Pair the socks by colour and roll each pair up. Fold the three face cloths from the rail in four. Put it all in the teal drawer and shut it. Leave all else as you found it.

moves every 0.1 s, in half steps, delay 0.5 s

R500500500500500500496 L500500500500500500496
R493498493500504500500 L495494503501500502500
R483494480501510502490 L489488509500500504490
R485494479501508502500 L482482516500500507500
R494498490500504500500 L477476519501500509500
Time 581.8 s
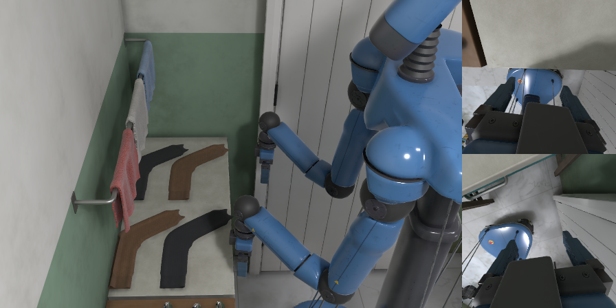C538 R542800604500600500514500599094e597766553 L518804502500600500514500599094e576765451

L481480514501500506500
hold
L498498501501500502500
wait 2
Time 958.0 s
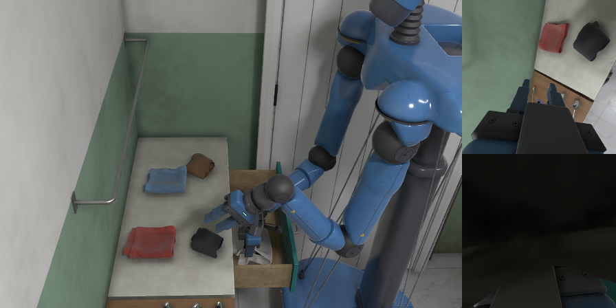C538 R525841544492599507491492599023e590769591 L493751491424564507564577502039e593771495

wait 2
R500494500
R500492500500500500497
R501494497
R500498496
R500498494500500500497
R500500494
R500500496500500500497
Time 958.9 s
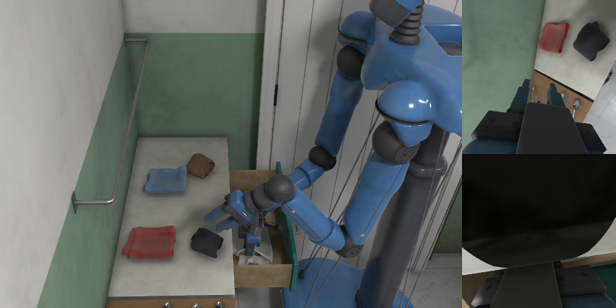C538 R525840544492599507491492599023e590770591 L493751491424564507564577502039e593771495

hold
R500500500500500500497
hold
R500498500500500500497
hold
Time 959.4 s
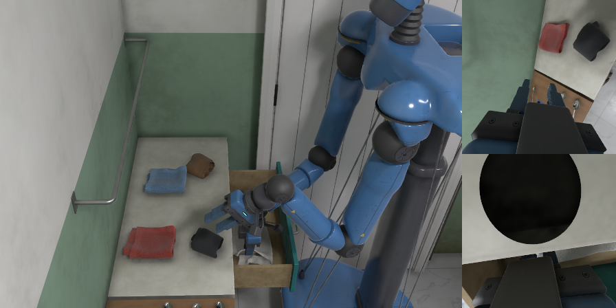C538 R525839543493599507491492599018e589769590 L493751491424564507564577502039e593771495

R500500500500500500497
hold
hold
hold
R504500498502496499500
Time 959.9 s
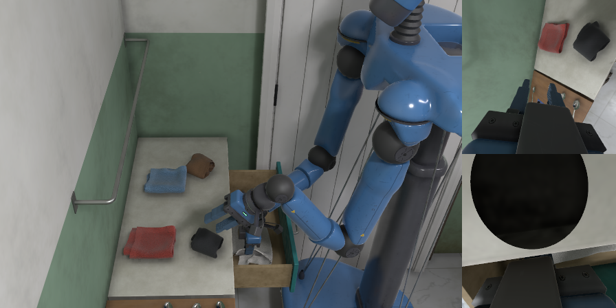C538 R525839543493599507491492599007e589769590 L493751492424564507564577502039e593771495

R507500495502494499506
R508500492503492501500
R510500492504490500500
R511500489504490500500
R511500489504490498500
R509502490504490498500
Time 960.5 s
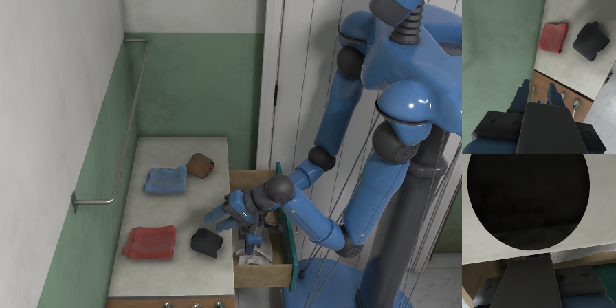C538 R525839543493599508490492599003e589769590 L493751492424564507564577502039e593771495

R510502492504492498500
R508500492503492501500
R507500495503494501500
hold
R502500499
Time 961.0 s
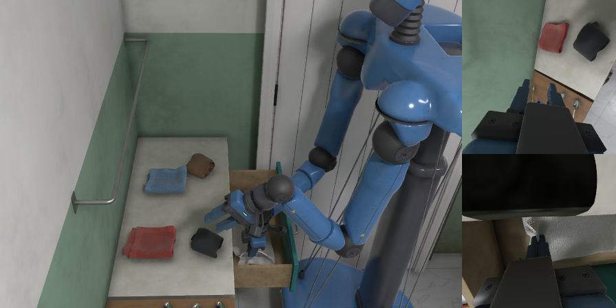C538 R528839540492599511481488597004e589769589 L493751491424564507564577502039e593771495

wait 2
R499504498499500498500
R499510498501502497500
R499514498501504497500
R501514497501504497500
R501514497501502497500
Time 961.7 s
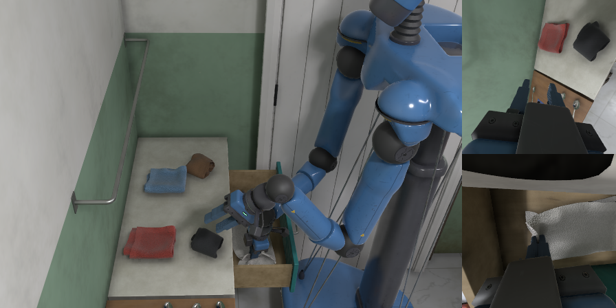C538 R529840539491599512476486596004e590769588 L493751492424564507564577502039e593771495

R501512497498502496510
R500506496497502497509
R500498494495500498519
R499496492493500499500
R500496494493500499516
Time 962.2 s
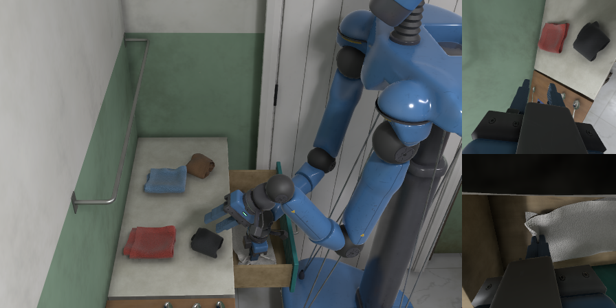C538 R529842538494599513478486597004e588768586 L493751491424564507564577502039e593771495

R501490497496500500500
R502480499498502501505
R503474501497502499500
R503474503497502499509
R500476506
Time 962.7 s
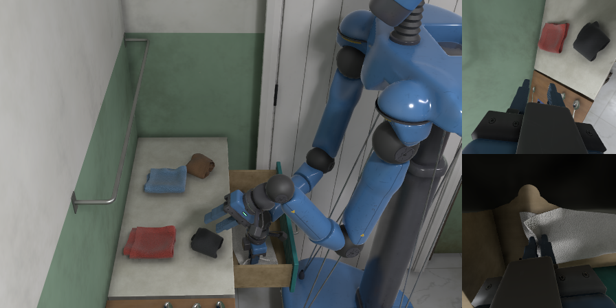C538 R529844537496599510479490597017e587768586 L493751491424564507564577502039e593771495

R499476509498502501511
R500478511497502499500
R501480513499502498508
R501482513500502500500
R500486511500502500500
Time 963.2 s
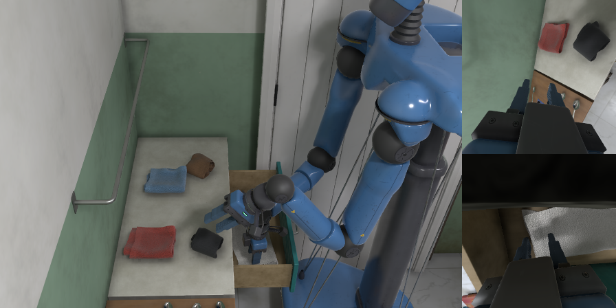C538 R530838537497600506480493598039e588769588 L493751491424564507564577502039e593771495

R500492506
hold
hold
R499514498
R498528496503500501500
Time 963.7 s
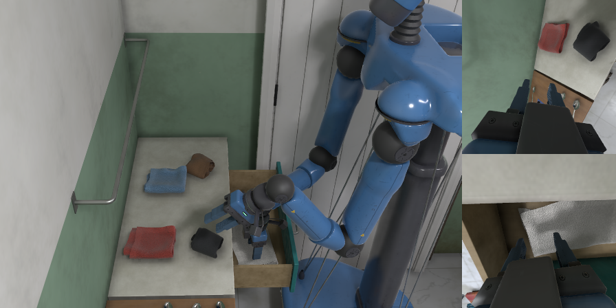C538 R530833540497600505482494598058e590769590 L493751492424564507564577502039e593771495

R500536496504498500500
R500542494504498500500
R500544494505498502500
R500542496505498502500
R500536496
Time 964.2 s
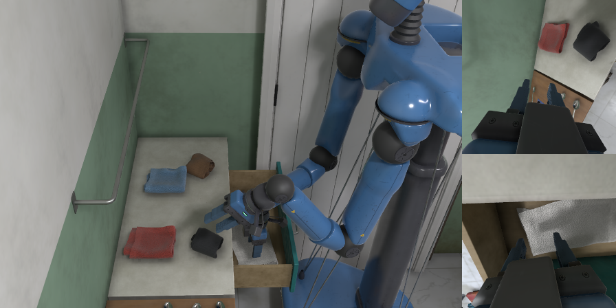C538 R529833540498600505482494598058e590770590 L493751491424564507564577502039e593771495

R500528496503500501495
R500516500
R500510506503500501500
R499510509504500500500
R498510512507500501495
